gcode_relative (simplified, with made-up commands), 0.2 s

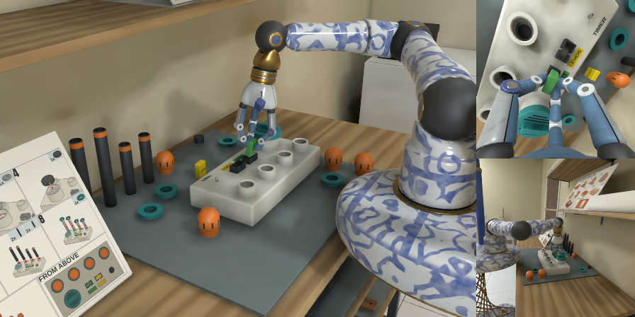R 504 -42 935, 11 21 -97, 99 0 12, 9, tips 0 -23 147, 6 3 146, -7 4 146. Base. Camera -78 880 1433, 50 -74 -45, -84 -55 -2

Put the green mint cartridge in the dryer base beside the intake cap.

G91 G1 X1.2 Y-0.2 Z-1.8 A-1.5 B2.2 C0.0 S0.0
